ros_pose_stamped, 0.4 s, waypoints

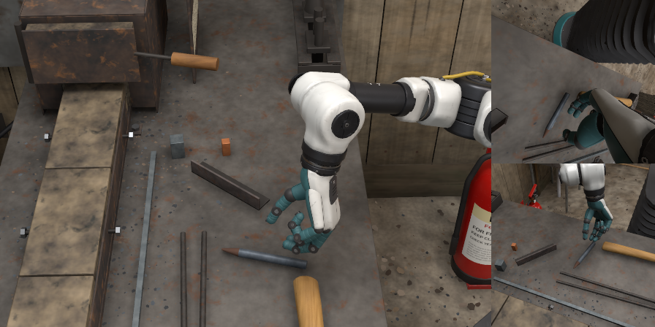R 435 -318 81, 71 -3 -70, -60 50 -62, 30, tips 15 24 125, 24 69 125, 6 70 125, -10 40 66, -21 39 60. Camera 484 537 1048, 1 -72 -69, -100 1 -2
pose: {position: {x: 0.4355, y: -0.3180, z: 0.0808}, orientation: {x: -0.454, y: 0.804, z: -0.203, w: 0.327}}
gripper: {position: 0.0302}
thumb: {thumb_x: 0.0149, thumb_y: 0.0242, thumb_z: 0.1247}
index: {index_x: 0.0236, index_y: 0.0692, index_z: 0.1253}
middle: {middle_x: 0.0065, middle_y: 0.0695, middle_z: 0.1252}
ring: {ring_x: -0.0101, ring_y: 0.0400, ring_z: 0.0664}
little: {little_x: -0.0210, little_y: 0.0390, little_z: 0.0596}

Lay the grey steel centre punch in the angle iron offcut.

pose: {position: {x: 0.4340, y: -0.3196, z: 0.0778}, orientation: {x: -0.227, y: 0.929, z: -0.130, w: 0.262}}
gripper: {position: 0.0300}
thumb: {thumb_x: 0.0151, thumb_y: 0.0243, thumb_z: 0.1248}
index: {index_x: 0.0236, index_y: 0.0688, index_z: 0.1250}
middle: {middle_x: 0.0065, middle_y: 0.0696, middle_z: 0.1252}
ring: {ring_x: -0.0102, ring_y: 0.0401, ring_z: 0.0659}
little: {little_x: -0.0211, little_y: 0.0392, little_z: 0.0595}
